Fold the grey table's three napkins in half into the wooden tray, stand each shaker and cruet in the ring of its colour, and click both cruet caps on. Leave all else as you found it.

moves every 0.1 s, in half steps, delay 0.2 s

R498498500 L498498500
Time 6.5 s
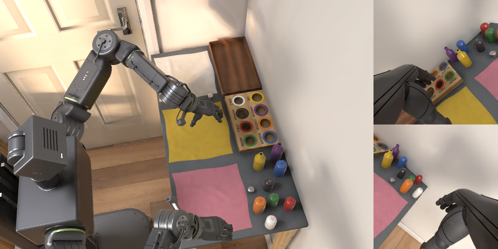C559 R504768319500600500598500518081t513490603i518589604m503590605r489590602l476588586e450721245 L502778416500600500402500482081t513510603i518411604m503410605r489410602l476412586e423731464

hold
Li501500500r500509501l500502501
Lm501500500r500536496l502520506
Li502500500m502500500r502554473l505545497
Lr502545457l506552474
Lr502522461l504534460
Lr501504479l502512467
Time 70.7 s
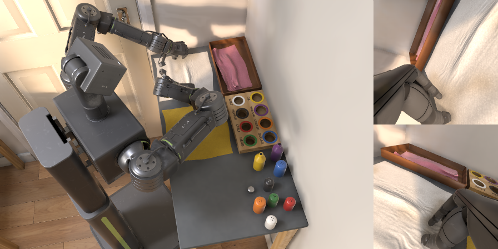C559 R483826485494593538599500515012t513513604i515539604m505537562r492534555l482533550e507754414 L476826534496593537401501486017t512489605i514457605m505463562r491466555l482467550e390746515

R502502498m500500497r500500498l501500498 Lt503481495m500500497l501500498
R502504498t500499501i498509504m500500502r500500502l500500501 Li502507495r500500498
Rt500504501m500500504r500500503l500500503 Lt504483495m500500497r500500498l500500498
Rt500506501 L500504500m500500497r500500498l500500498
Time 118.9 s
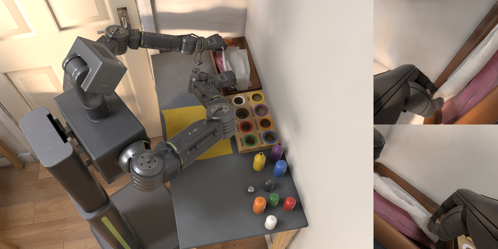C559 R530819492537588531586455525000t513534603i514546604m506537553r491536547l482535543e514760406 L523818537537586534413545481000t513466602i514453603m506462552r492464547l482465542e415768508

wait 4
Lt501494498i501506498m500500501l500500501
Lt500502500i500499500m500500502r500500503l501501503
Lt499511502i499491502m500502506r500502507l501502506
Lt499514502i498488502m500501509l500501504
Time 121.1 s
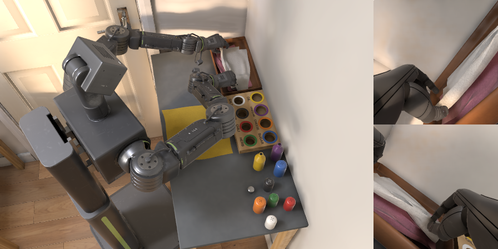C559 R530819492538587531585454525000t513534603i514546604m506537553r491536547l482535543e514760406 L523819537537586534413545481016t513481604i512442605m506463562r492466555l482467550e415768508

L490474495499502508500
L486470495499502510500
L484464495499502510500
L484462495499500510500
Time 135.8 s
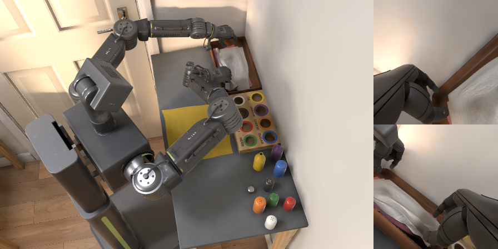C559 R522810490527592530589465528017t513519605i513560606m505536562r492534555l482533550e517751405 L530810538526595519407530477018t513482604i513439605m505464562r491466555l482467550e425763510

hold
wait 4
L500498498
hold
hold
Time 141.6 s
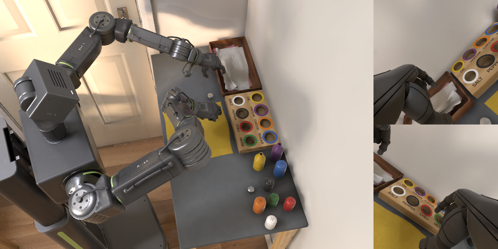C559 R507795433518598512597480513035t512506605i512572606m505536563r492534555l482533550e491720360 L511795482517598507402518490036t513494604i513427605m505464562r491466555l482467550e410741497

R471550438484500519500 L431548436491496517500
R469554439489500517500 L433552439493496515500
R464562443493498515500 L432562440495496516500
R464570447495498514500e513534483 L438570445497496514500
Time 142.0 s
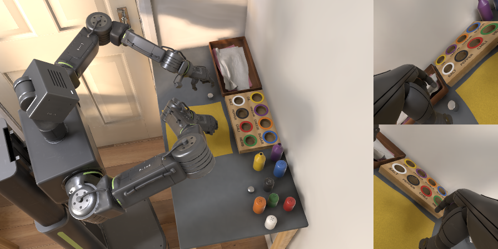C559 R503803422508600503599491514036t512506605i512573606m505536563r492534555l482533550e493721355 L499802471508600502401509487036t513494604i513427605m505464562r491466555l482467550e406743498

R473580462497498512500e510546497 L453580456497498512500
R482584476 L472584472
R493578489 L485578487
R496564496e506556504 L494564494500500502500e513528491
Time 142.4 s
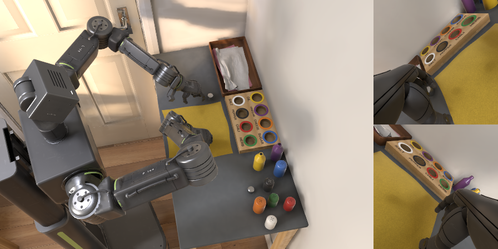C559 R497814414501600500599499515036t512506605i512573606m505536563r492534555l482533550e495726352 L490814463501600500401501485036t513494604i513427605m505464562r491466555l482467550e405748498

R498540496 L496540498
hold
R498506496 L498506498
R498500498
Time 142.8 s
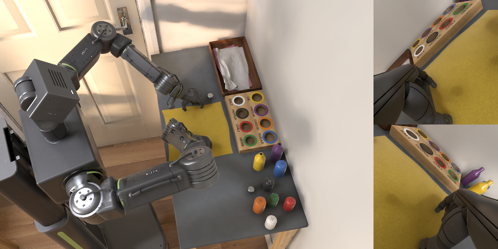C559 R497824414500600500599500515036t512506605i512573606m505536563r492534555l482533550e496735353 L489824462500600500401500485036t513494604i513427605m505464562r491466555l482467550e406753497

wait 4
L500498500
hold
hold
hold
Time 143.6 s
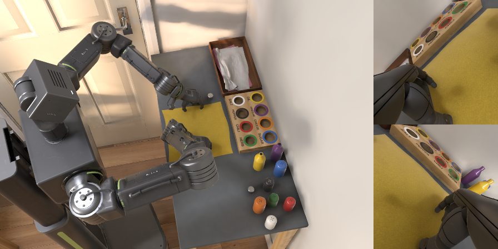C559 R497825414500600500599500515036t512506605i512573606m505536563r492534555l482533550e496736353 L489825462500600500401500485036t513494604i513427605m505464562r491466555l482467550e406753497

hold
R498500498 L498500498
R498504498 L498502498
L498504498
R500506498 L498506498
R500506498 L498506498
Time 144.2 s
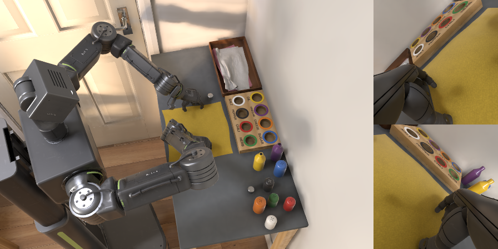C559 R497825414500600500599500515036t512506605i512573606m505536563r492534555l482533550e496736353 L489825463500600500401500485036t513494604i513427605m505464562r491466555l482467550e406753497

R498506498 L498506498
R498506498t500501500 L498506498
Rt500506500i500495500m500500499r500500499l500500499
Rt501509500i501491500m500500497r500500497l500500498 L500504498
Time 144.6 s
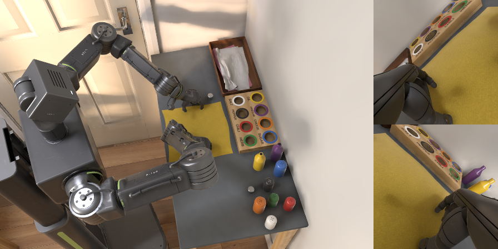C559 R497826414500600500599500515036t512506605i512573606m505536563r492534555l482533550e496737353 L489826463500600500401500485036t513494604i513427605m505464562r491466555l482467550e406754497

R500504498l501500498
Rt501508500i501492500m500500497l501500498
Rt501506500i501494500m500500497r500500498l501500498 Li500501500
Ri500496500r500500498l500500498
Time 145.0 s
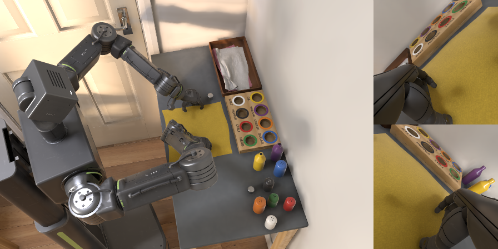C559 R497826414500600500599500515033t513508605i513571606m505536560r492534553l482533548e496737353 L489826463500600500401500485036t512494604i513427605m505464562r491466555l482467550e407754497

Rt500503500i500497500m500500498r500501498
Ri500498500r500501500 Lt501499501
Rt500502500i500499500m500500501l500500501
Rm500500502r500500502 Lt501498501
Rt500501500m500500503l500500502
Rr500500502
R500504498500500502500i501500500m500500502 L498506498500500502500t501501500i500502500
Rl500500501 L498504498t501496500i501507500m500500499r500500499l500500499
Rr500499501 Lt501494500i501509500m501500497r500500497l500500498
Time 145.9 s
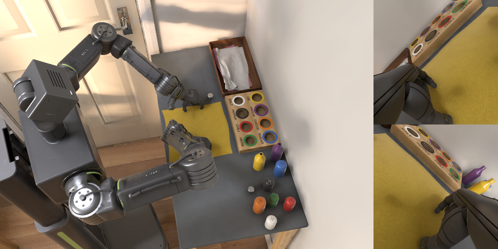C559 R497826414500600500599500515032t512509605i512570605m505536560r492534553l482533548e496737353 L489826463500600500401500485036t512494605i513428605m505464562r491466555l482467550e407754497

R498502498m500500501
Li501509500m500500497l501500498
Lt500497500i500507500m500500497r500500498l501500498
Lt500499500i500505500
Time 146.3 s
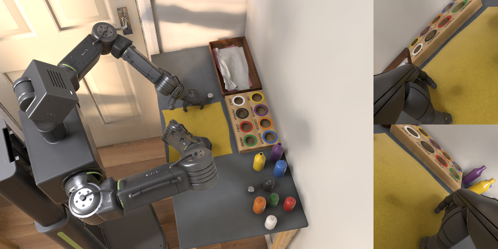C559 R497826414500600500599500515032t513509605i513570605m505536561r492534554l482533549e496737353 L489825463499600500401499485033t513492605i513429605m505464560r491466553l482467548e407754497

Lm500500499r500499499l500499499
Lt500500499i500503500m500500501
Rt500502500i500498500 Lt500499500i500505500m500500502r500499501l500500501
Rt500508499i500492500m500500499 Lt500492499i501511499
R498504500t501515498i501486499m500500497r500500498l501500498 Lt501485499i502518498m500500499r500500499l500500499
Rt501519497i501481497 Lt501483497i502521496m500500497r500500498
R496504498t501516497i502480497m500500497r500500498 Lt501484497i502520496
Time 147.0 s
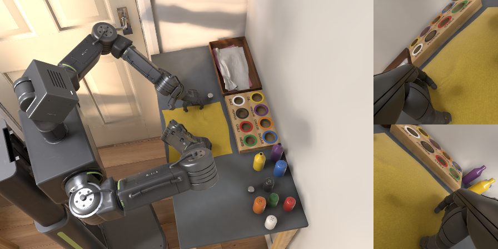C559 R497825414500600500599500515031t513510605i513570605m505536561r492534554l482533549e496737353 L490825462500600500401500485030t512490605i512431605m505464559r492466552l482466547e407754497

R496504498t501513497i502481496m500500497r500500498l500500498 Lt501485496i502515496m500500497r500500498l500499498
Rt500510498i501488497r500500498 Lt501488497i501509498r500500498
Rt500508498i501491498m500500497r500500498l500500498 L500502498t501491498i501507499m500499498
R500500498t500503500i500497500r500500498l500501498 Lt500497500i500502501r500499498l500499498
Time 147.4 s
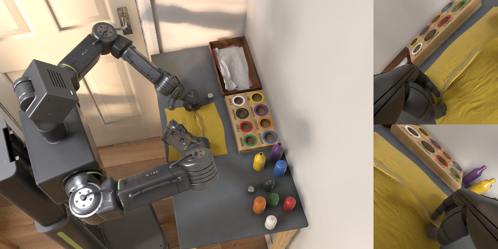C559 R497826414499600500599501515001t514530601i514551603m505536557r492533552l482533547e496737353 L489826463499600500401499485002t513473602i514453601m505464555r492466550l482466545e407754497

R498502498t500500501i500500501m500500498r500500498 L498502498t500500501i500500501m500499499
R500504498t499498501i499502501m500501498r500501498 Lt499501501i499499501
R500506498t499497502i499503502m500501499l500501499 Lt499503502i499498502r500499500l501501500
Rt499496502i499504502m500501501r500502500l500501500 Li499497502m500500502r500500501l501501501
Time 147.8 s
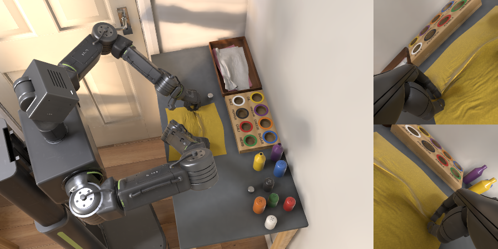C559 R497826414499600500599501515000t514534601i514546602m505536554r492533549l482534544e496737353 L489826463499600500401499485000t513469602i515456602m505463553r492465548l481465543e407754497

Rt499495502i499505502m500500503r500501502l500500501 L500506500t500504502m500501503r500500503l501501502
R500504498m500500504l500499503 L500506500m500501504r500501503l500501503
Ri499505502m500499504r500499503 Lm500501504r500501503l500501503
Rr500499503l501499503 Lr500501503l500501503
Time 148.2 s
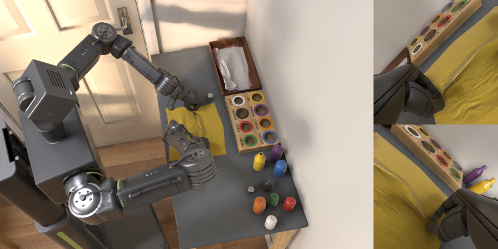C559 R497826414499600500599501515000t514533602i514546603m505537554r492535549l482535544e496737353 L489826462499600500401499485000t513469603i514455603m506463555r492465548l482466544e407754497

Rt499494502i499506502m500500503 L498504500t499505501i499496501m500500503
Rr500500502 Lr500500502
Rm500500502l500500501 Li499496502l500500501
Lm500500501r500500501
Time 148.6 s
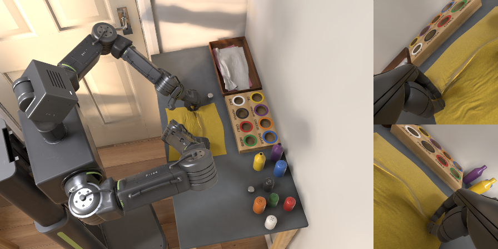C559 R497826414499600500599501515000t514533602i514546603m505536559r492534552l482533548e496737353 L489826462499600500401499485000t513469603i514455603m506464559r492466552l482467547e407754497

R498504496m500500501r500500501l500500501 Lr500500501
Lm500500501l501500501
Rm500500501
Lr500500501
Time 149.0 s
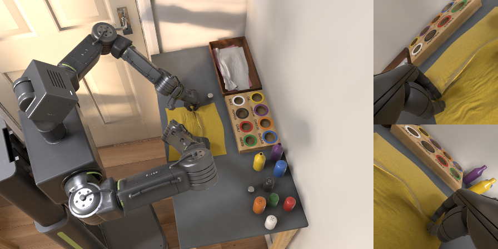C559 R497826414499600500599501515000t514532603i514547603m505537561r492534554l482533549e497737353 L489826462499600500401499485000t513471603i514456604m506464561r492466554l482467549e407754497

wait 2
R498502498 L498504500
L498502500
R498500498 L498500500
R498498498 L498498500t500502501m500500501
R498496498
R500496498500500498500 L500498500
L500498500500500498500i500498501
Rt500496501i499504501m500500501r500500501l500500501
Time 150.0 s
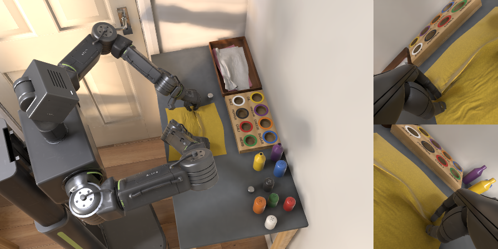C559 R497826414499600500599501515003t513528604i513551605m505536561r492534554l482533549e497737353 L489826463499600500401499485002t513473604i514454605m506464562r492466555l483467549e407754497

Rt500493500i499506500
Rt500494500 Lt500499500
Ri500503500
hold
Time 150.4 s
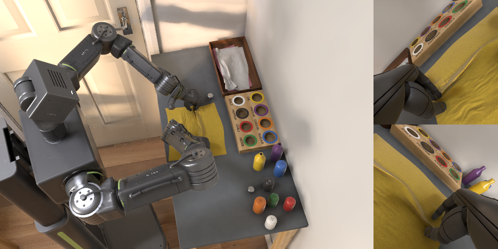C559 R497825414500600500599500515010t513524604i513555605m505537562r492534555l482533550e497737353 L489825463500600500401500485003t513474604i514453605m506464562r492466555l483467549e406754497

Rt500497500i500503500 L498498498
R496498498i500502500 L496498498t500502500i499495500
R494498498t500498500 L494496498t500506500i499490500r500500501l500500501
R492496497 L492496495t500508500i499488500
R490496497 L490496495
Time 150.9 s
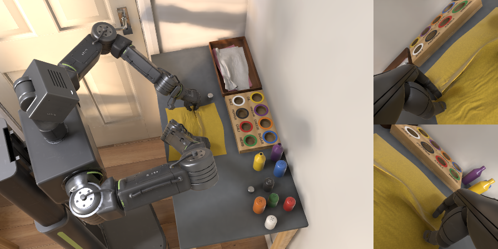C559 R497825414500600500599500515016t512519604i513559605m505537562r492534555l482533550e497737353 L489825463500600500401500485004t513474604i514451605m506464562r492466555l483467549e406754497

R490496497 L490496495
R490498497 L490496495500500498500
R490498497 L490498495
R490498497500500498500 L490498495
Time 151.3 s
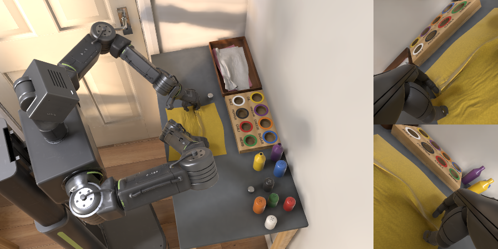C559 R495825413500600500599500515016t512519604i513559605m505537562r492534555l482533550e496737353 L488825462500600500401500485016t513481604i513441605m506464562r492466556l482467550e405754497

R492498495 L490498497
R492500495 L492498497
L494500498
R496502498 L496502498
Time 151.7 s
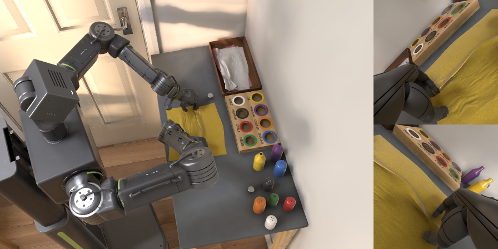C559 R494825413501600500599499515016t512519604i513559605m505537562r492534555l482533550e496737354 L487825462501600500401501485016t513481604i513441605m506464562r492466556l482467550e404754498

L496502498
hold
hold
hold
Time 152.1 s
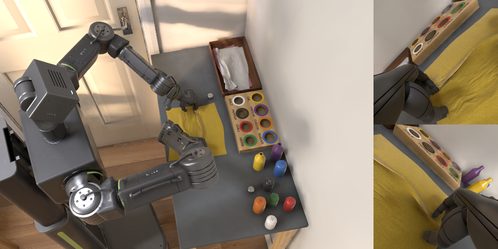C559 R494825413501600500599499515016t512519604i513559605m505537562r492534555l482533550e496737354 L486825462501600500401501485016t513481604i513441605m506464562r492466556l482467550e404754498

hold
R498502498 L500500498
L500502498
R498504498 L498504498
R500504498 L498506498
R500506498 L498506498
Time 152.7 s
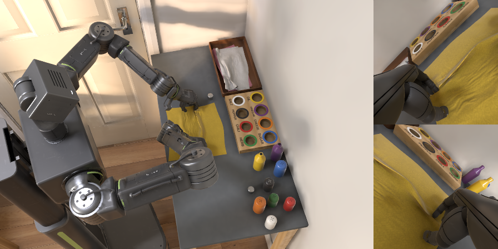C559 R494825413501600500599499515016t512519604i513559605m505537562r492534555l482533550e496737354 L486825462501600500401501485016t513481604i513441605m506464562r492466556l482467550e404754498

hold
hold
L500504498
hold
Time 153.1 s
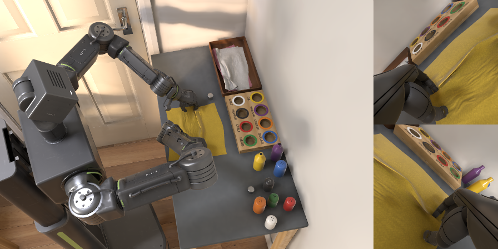C559 R493826413501600500599499515016t512519604i513559605m505537562r492534555l482533550e496738354 L486826462501600500401501485016t512480604i513440605m506464562r492466556l482467550e404755498

hold
R500504498t500503500i500497500 Lt500497500i500503500
Rt500504500i500496500 Lt500496500i500505500
R502504498i500495500 L502504498
R504504498t500505500i500495500 L504504500t501495500i501506500
R506504498i500494500 L504502500i501507500
Rt501501500i501493500 L504504500t501495500i501507500
R506504498i501492500 L504504500t500495500i501508500
Ri501492499 Lt500496500i501508499
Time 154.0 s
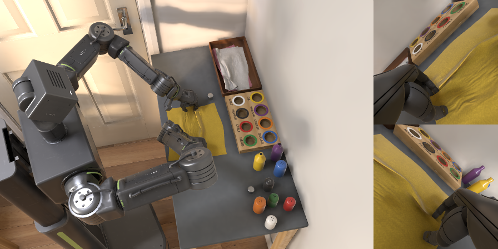C559 R494825413501600500599499515016t512519605i512557606m505536562r492534555l482533550e496738354 L487825462501600500401501485013t512479605i512443606m506464562r492466556l482467550e404755498

R502504498i501491499 L502504498t500496500i501509499
R500502498t500502500i501494499 L500504498t500495500i500503499
Rt501508498i502490497m500500499
R496504498t501515496i503485494m500500497r499500497l500500498 Lt500495500
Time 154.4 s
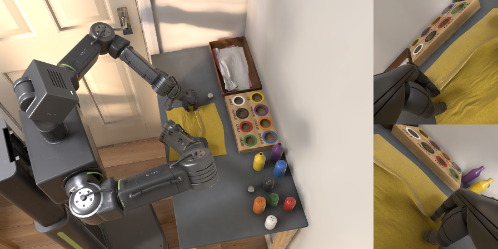C559 R495825413501600500599499515012t513519605i513552606m505536562r492534555l482533550e496738354 L488825462501600500401501485005t513473605i513448606m506464562r492466556l482467550e405755498

Rt501516495i503483493 L496502498t500495500
Rt501513497m500500497l501500498 Lt500495500
Ri501492497m500500497r500500498l501500498 Lt500494499
Rr500500498 Lt500493499
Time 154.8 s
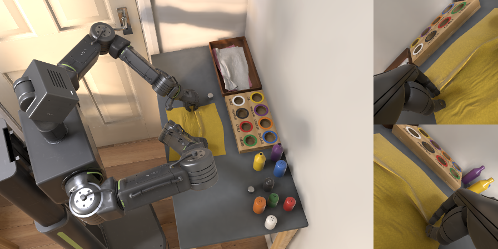C559 R495826413501600500599499515000t514529602i515541603m506537560r491534553l482533548e496738354 L488825462501600500401501485001t513469605i513448606m506464562r492466556l482467550e405755498

R500502498t500509497i501491496m500500497r500500498l500500498 Lt500493499
Rt501510497i502490496r500500498l500500498 Lt500493500
Rm500500497r500500498 Lt500493497i501507498
Rr500501498l500501498 Lt501487495i502512496m500500498r500500498l500500498
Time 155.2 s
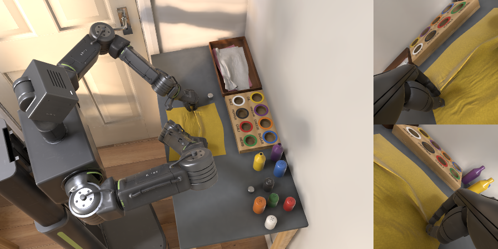C559 R495826413501600500599499515000t513529603i515541603m506537557r491534551l482533546e496738354 L487825462501600500401501485000t513466605i513449606m506464562r492466556l482467550e405754498

Rt500511496m500500498r500501498 Lt502481492i503518494m500500497
Ri495493497m500501498 Li503516494r500500497
Rr500501499l500501499 Lm500500497l501500498
Ri497492496r500501499 Lm500500497r500500498
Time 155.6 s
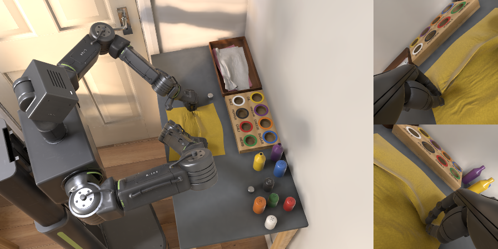C559 R495826413501600500599499515000t514530603i521538603m506537554r492535548l482534544e496738354 L487825462501600500401501485000t513465605i513453605m506464560r492466554l482467549e405754498

Ri501489495l500501499 Lr500500498l501500498
Rr500501499 Lm500500497r500500498l500500498
Lr500500498l500500498
Rt504511497i501489495 L500498498m500500498r500500498l500500498
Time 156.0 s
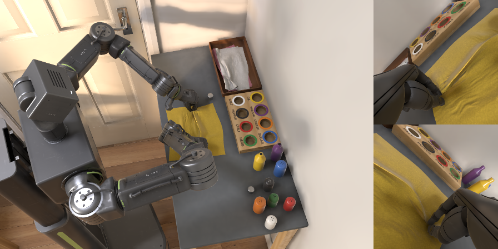C559 R495826413501600500599499515000t510531603i516539604m506538553r492536547l482535543e496738354 L487825462501600500401501485000t513465605i515453605m506464557r492466551l483467546e405754498

Lm500499498r499500498
Lr499500498l500499498
Ri502488495 Lr500499498
Rt504512496 L498500498m500499499
Rt504511497i502490496m500500501r500500501 Lt501484494i501513494m499500500r500499500
R498500498t504505499i500500499m500499504r500500503l501499503 L498502498t500494497i499506497m500501504r500500502l501501503
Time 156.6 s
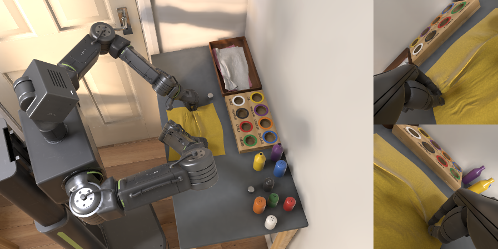C559 R495826414501600500599499515000t509530603i515539604m506538553r492536547l481535543e496738354 L488825462501600500401501485000t513464605i515453605m506462553r492466548l482466543e405754498

R498498498t503498501i498512502m500498507r500498506l501498505 Lt500505499i498498499m500501507r500501504l500501506
Rt503496501i498514501m500500505r500498507l501498506 L498500498502500500500t500510499i498495500m500499506r500501507
R498496498t504496501i498516501m500500505 L500500500t501511500i499494501m500500506
R500496498500500502500i498515499m500501504r500499503l500499502 Lt500511500m500501503
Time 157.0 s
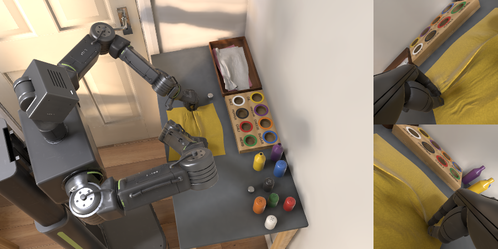C559 R495826413501600500599499515000t510529604i514542605m506536558r492535551l482534546e496738354 L487825462501600500401501485000t512466604i514452605m505463558r492466551l482467547e405755498

R500496498i499512498m500499503l500500501 Lt500508500m500501502l500500501
Ri500501500m500500502r500500501l500500501 Li499497500m500500501
Ri500497501 L498498498t500499500
Ri500495501 Lt500496500i500502500
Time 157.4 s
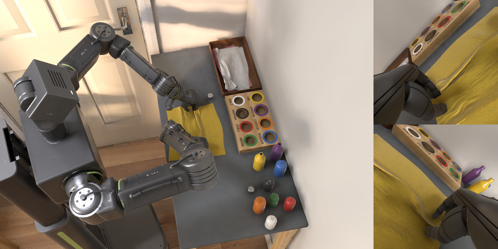C559 R495825413500600500599500515009t513526604i513557604m506536562r492533555l482533549e496738353 L488825462501600501401501485008t513477604i513449605m505464562r492466555l482467549e405755497

Lt500490498i501508498m500500498r500500499l500500499
Rt499501500 Lt501487497i502513496m500500497r500500497l501500498
Lt501488497i502512496
Lt500504502i499493502m500500501r500500501l500500501
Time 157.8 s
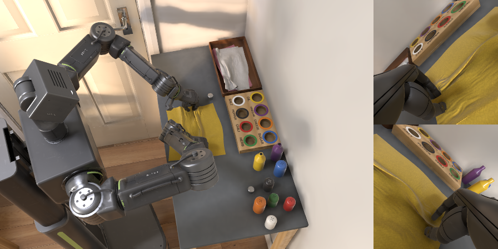C559 R495825413500600500599500515007t513525605i513553605m506537563r492534556l482533550e497737353 L487825462501600501401501485001t513472603i514452604m505463562r492466555l482467549e405754498

Rt500496500i500503500 Lt499510502i498487502r500500502
R496498498t500491500i500509500 L498498498t499518502i498479502
Rt500486500i500514500 L496498498t500518501i499481501m500500501r500500501
R494496498t500488500 L494496496500498500500i500488500
